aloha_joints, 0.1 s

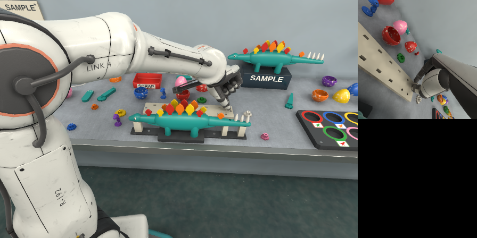R joints 45 -1 117 6 17 -53, 484 -428 35, -2 -47 -88, 97 -22 10, 0, tips 21 52 177, 23 80 179, 8 61 105, -14 57 94, -30 55 84. Torso joints 261. Base. Camera -119 -170 491, 75 -10 -65, -12 -99 1
[0.789, -0.022, 2.041, 0.099, 0.301, -0.927, 0.00, 0.021, 0.052, 0.177, 0.023, 0.080, 0.179, 0.008, 0.061, 0.105, -0.014, 0.057, 0.094, -0.030, 0.055, 0.084, 0.261, 0.000, 0.000, 0.000]

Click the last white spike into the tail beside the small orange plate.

[0.789, -0.022, 2.041, 0.099, 0.301, -0.927, 0.00, 0.021, 0.055, 0.176, 0.023, 0.076, 0.178, 0.009, 0.061, 0.105, -0.014, 0.058, 0.093, -0.030, 0.055, 0.084, 0.261, 0.000, 0.000, 0.000]
